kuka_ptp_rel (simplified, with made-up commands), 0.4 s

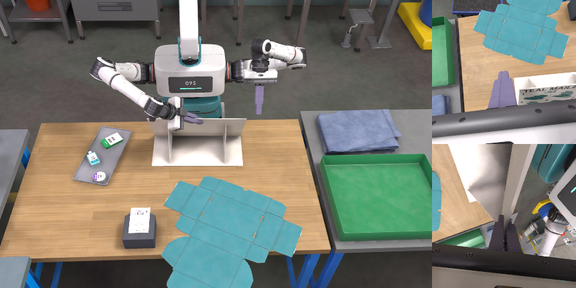R joints 134 25 -122 88 -1 69 -40, 385 35 236, -35 68 -64, -87 3 50, 3. L joints 143 50 -93 93 -71 106 -134, 445 271 343, 42 0 -91, 0 -100 0, 0. Torso joints 210. Base. Camera 1663 7 1491, -67 5 -74, 5 100 2

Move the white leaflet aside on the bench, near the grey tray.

R: PTP_REL {A1 2.17, A2 -0.91, A3 2.23, A4 -4.67, A5 0.78, A6 4.92, A7 3.50}
R: GRIP(0.0)
L: GRIP(0.4)
